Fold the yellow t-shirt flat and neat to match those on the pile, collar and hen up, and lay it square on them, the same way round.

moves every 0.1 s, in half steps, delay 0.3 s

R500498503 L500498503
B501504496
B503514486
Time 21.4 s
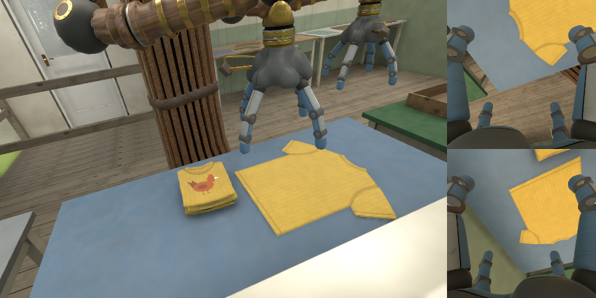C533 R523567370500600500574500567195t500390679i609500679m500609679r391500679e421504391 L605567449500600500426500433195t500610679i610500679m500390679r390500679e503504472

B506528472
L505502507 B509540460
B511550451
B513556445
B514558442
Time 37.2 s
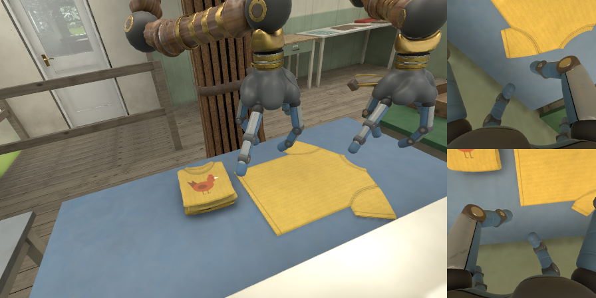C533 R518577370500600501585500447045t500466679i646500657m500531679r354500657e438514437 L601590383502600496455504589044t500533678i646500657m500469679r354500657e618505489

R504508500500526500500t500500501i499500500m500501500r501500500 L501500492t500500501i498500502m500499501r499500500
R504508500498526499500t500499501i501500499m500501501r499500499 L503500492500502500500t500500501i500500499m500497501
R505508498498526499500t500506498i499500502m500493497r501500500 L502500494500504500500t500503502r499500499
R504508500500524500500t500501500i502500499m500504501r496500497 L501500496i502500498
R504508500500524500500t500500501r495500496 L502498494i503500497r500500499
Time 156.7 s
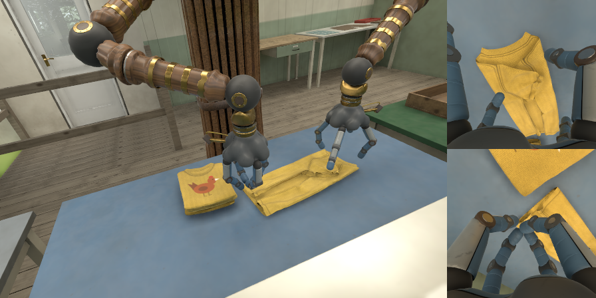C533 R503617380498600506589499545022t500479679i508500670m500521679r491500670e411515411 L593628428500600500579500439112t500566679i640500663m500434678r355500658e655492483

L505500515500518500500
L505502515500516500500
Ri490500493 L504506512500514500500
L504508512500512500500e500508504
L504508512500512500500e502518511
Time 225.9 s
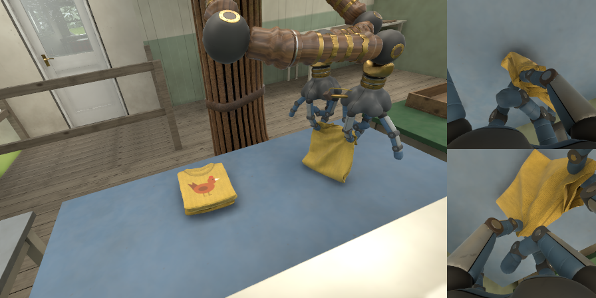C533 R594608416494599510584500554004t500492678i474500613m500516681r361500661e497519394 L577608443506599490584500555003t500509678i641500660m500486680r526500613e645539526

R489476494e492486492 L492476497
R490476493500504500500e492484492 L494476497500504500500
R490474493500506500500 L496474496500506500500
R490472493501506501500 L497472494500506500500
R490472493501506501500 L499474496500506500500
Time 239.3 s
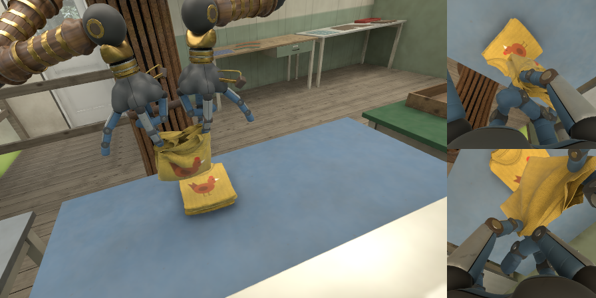C533 R445576385512599501529498404004t500492678i474500613m502515680r361500661e335520404 L477576394489599494529498404003t500508678i641500660m498486680r526500613e538499488

R525508482492500498500 L523502481490500497500
R522510483490500497500 L522504483492500498500
R520512482490500497500e514498496 L522504483490500497500
R519512483490500497500e514496496 L519506483490500497500
R516512484490500497500 L516508484490500497500
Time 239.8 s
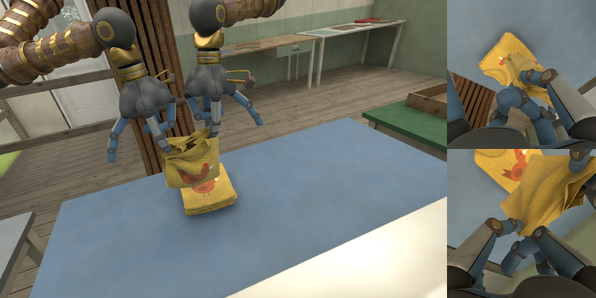C533 R452578379514599495528491405004t500492677i474500613m502515680r361500661e340521403 L483577388491599487529490405003t500508678i641500660m498486680r526500613e539500489

R515514486490500497500 L516508484490500497500
R515516486490500497500 L514510488492500498500
R514516488490500497500 L513512489492500498500
R511516490490500497500 L512514491490500497500
R510516492492500498500 L510512492490500497500
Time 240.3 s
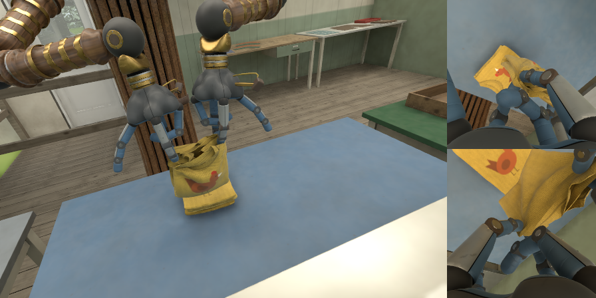C533 R456582373516598487528483405003t500492677i474500613m502515680r361500661e342521403 L487579383494598480528483406003t500508678i641500660m498486680r526500613e539501490

R509516493492500498500 L506510494492500498500e498504499
R506512494494500499500 L506510494494500499500
R502506497
R501502503498502499500
hold
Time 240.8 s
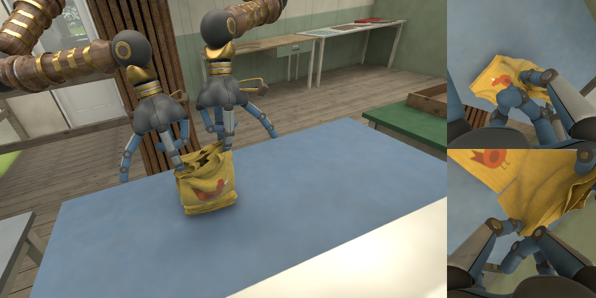C533 R459588369519596480528475407003t500492677i474500613m501515680r361500661e344523404 L491583379496596473527475407003t500508678i641500660m498486680r526500613e540503491

hold
L501498503
hold
R502496501
L502498501
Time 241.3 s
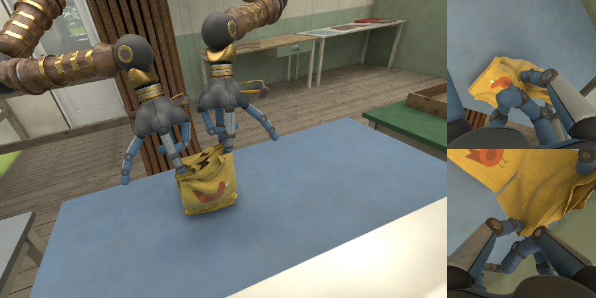C533 R460588369519596479527474407003t500492677i474500613m501515680r361500661e343524404 L491583378496596472527474407003t500508678i641500660m498486680r526500613e540503492

hold
hold
hold
hold
hold
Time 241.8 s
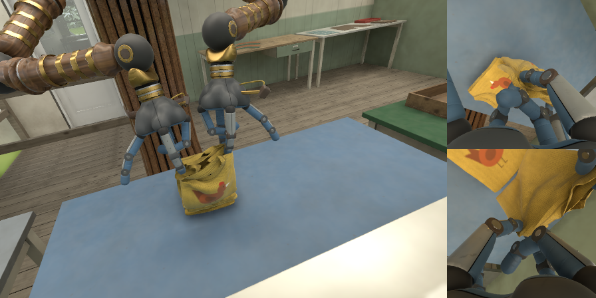C533 R460588369519596478527474407003t500492677i474500613m501515680r361500661e344524404 L491584378496596472527474407003t500508678i641500660m498486680r526500613e539503491

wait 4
R501502503 L503502499
R501506503 L503506495
R501508503 L504508493
R501510503498500499500e505498499 L504508493497500501500
R502510504e505500499 L503508495496500500500
R501508505496500500500 L504508498
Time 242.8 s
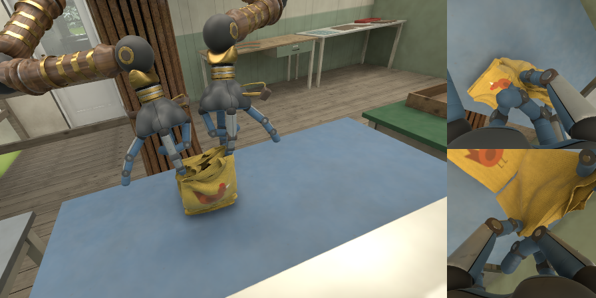C533 R460590369519596479527474407003t500492677i474500613m501515680r361500661e344525404 L492585376496596472527474407003t500508678i641500660m498486680r526500613e538504491

R501508505 L503510499497500498500
R500508504497500498500 L502508501497500498500
R499508506497500498500 L499508506494500499500
R498506511494500499500 L498508511494500499500
R497506517491500499500 L496508519492500498500
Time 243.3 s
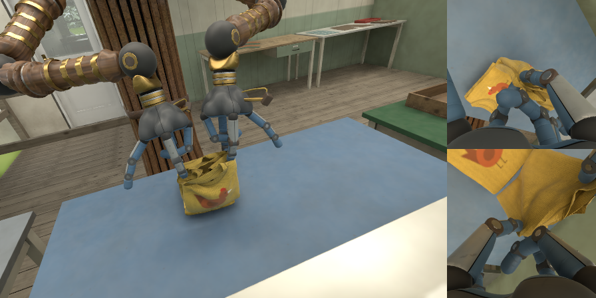C533 R460593369520595476527471408003t500492677i474500613m501515680r361500661e343526405 L493588375497595469527471408003t500508678i641500660m498486680r526500613e538505491

R496506523489500498500 L494506526490500497500
R494508526489500496500 L492506533488500497500
R493508528487500495500 L490508533488500497500
R492510525488500497500 L491510532488500497500
R492510525488500497500e491510511 L491512532489500496500
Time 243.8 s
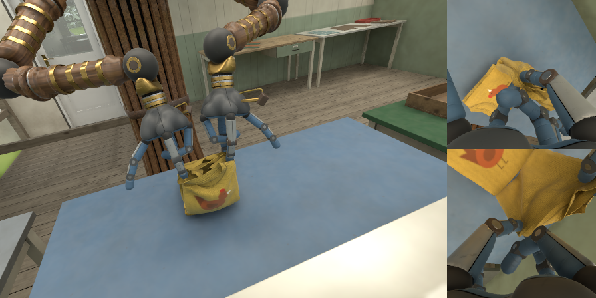C533 R460595372521593470526465410003t500492677i474500613m501515680r361500661e341528407 L492590378499593463526464410003t500508678i641500660m498486680r526500613e540508495

R492512525488500497500 L491514534489500496500
R494512526489500496500 L490514536488500497500
R493512528489500496500 L490514536488500497500
R494512529486500496500 L489514535488500497500
R493514528486500496500 L490514533486500496500
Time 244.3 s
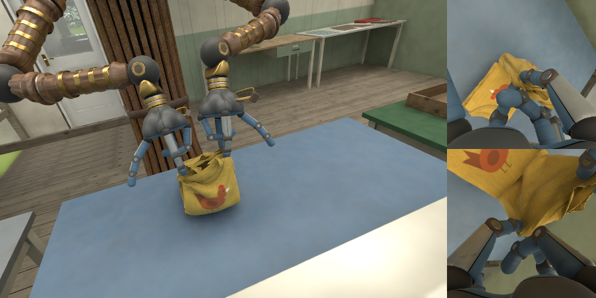C533 R458598378525588459525453415003t500492677i474500613m501515680r361500661e336533412 L489593387502588452525454415003t500508678i641500660m498486680r526500613e544514505

R491514527488500497500 L490516533487500495500
R492514525488500497500e493514512 L491516532489500496500
R493514524488500497500e495514513 L491516532488500497500
R493514524488500497500e494516515 L492516530488500497500
R492514525489500496500e494516518 L490516529489500496500
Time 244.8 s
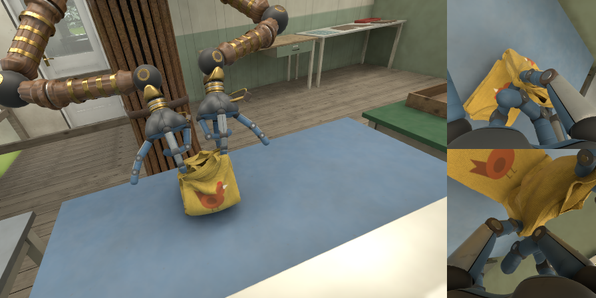C533 R456602385528581449523443421003t500492677i474500613m501515680r361500661e332539417 L487597395505581442523443421003t500508678i641500660m498486680r526500613e546523517

R493514524489500496500e494516518 L493516528489500496500
R493514524488500497500e498514515 L491516527488500497500
R494514522488500497500 L493514524488500497500
R494512522489500496500 L493514524489500496500
R493512519490502497500 L493514524490500497500
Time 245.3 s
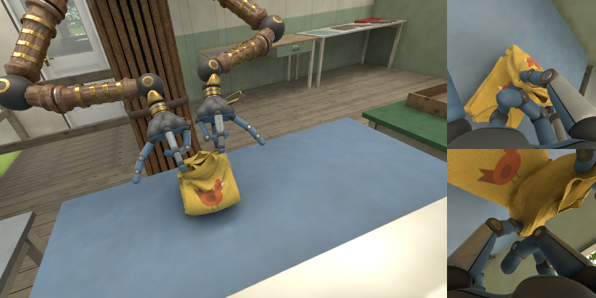C533 R454606391531573439521433429003t500492677i474500613m501515680r361500661e329544423 L484602403507573432521433429003t500508678i641500660m498486680r526500613e545533530

R493512519490502497500 L491514523490500497500
R494512518490500497500 L495514520490500497500
R494512518491500499500 L493514519492500498500
R495510516492500498500 L494512518492500498500
R495508516492500498500 L494510515492500498500
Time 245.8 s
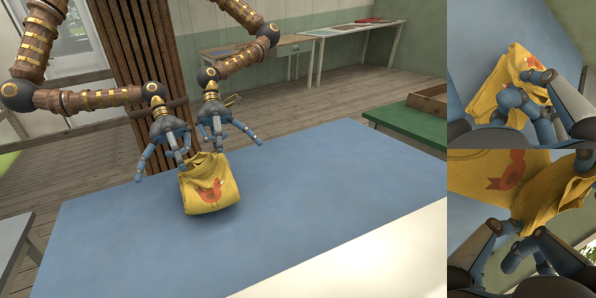C533 R453609396532567433518426435003t500492677i474500613m501515680r361500661e328547427 L483606408509567426519426435003t500508678i641500660m498486680r526500613e543539537

R497504510 L497504510
hold
hold
hold
hold
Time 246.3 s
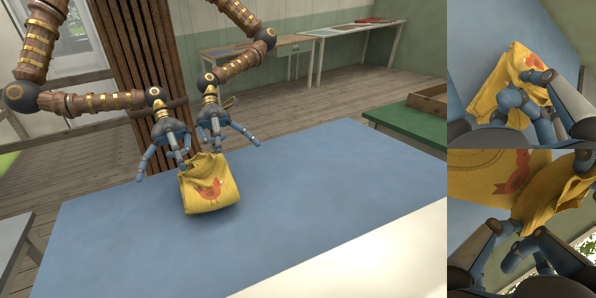C533 R452611399533562429518422440003t500492677i474500613m501515680r361500661e328549429 L482608411510562423518422440003t500508678i641500660m498486680r526500613e540543543

hold
R497498501 L498498503
hold
hold
hold
L499498502
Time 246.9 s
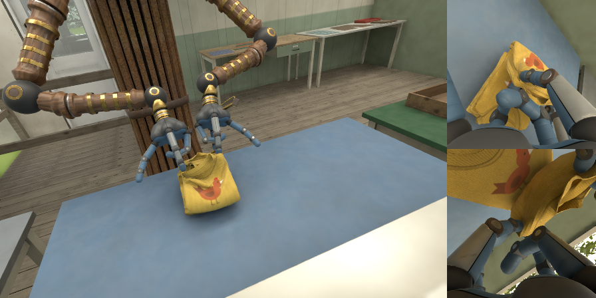C533 R452611398533562429518422440003t500492677i474500613m501515680r361500661e328549429 L482608411510563423518422439003t500508678i641500660m498486680r526500613e540543543

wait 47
R497502505498500499500 L499502506496500500500
R496504511495500497500 L496506511494500499500
R495506516492500498500 L495508513494500499500
R495508516492500498500 L494508515492500498500
R494508515492500498500 L495510516492500498500
R494510515494500499500 L494512518492500498500
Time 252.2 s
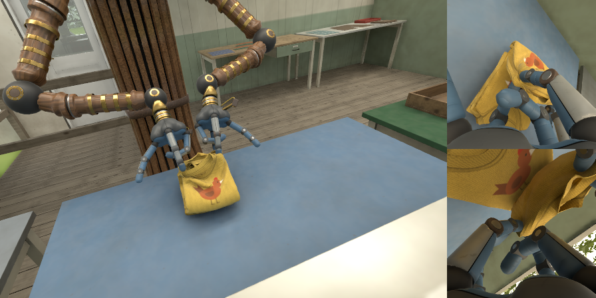C533 R451612400534560427517420442003t500492677i474500613m501515680r361500661e327550430 L481610413511560421517420442003t500508678i641500660m498486680r526500613e539545546

R495510516492500498500 L494510515492500498500
R494508518492500498500 L493512517492500498500
R494508518492500498500 L494512518492500498500
R496508519492500498500 L496512519492500498500
R494508518492500498500 L495510516492500498500
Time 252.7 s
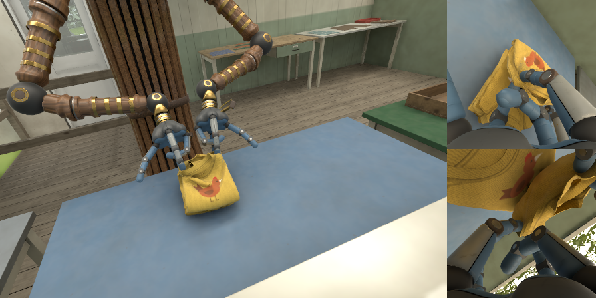C533 R450615403535554424515416448003t500492677i474500613m501515680r361500661e327551432 L480612416512554417516416447003t500509678i641500660m498486680r526500613e537549551

R494508518492500498500 L495510516492500498500
R494508515494500499500e506504501 L494510515492500498500
R495508516494500499500e507504500 L494510515494500499500
R496506514494500499500 L494510515495500497500
R496506514494500499500 L496508514495500497500
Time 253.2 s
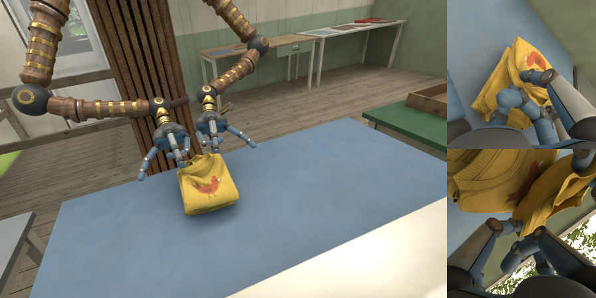C533 R449617407536548420513412454003t500492677i474500613m501515680r361500661e327553435 L479615420513548413514412454003t500509678i641500660m498486680r526500613e533552558

R495506513494500499500 L495508513494500499500
R495506513 L496506511
R496504511497500498500 L497506510496500500500
R497504510497500498500 L497506510497500498500e487508513
R497502510497500498500 L497506510497500498500e488508512
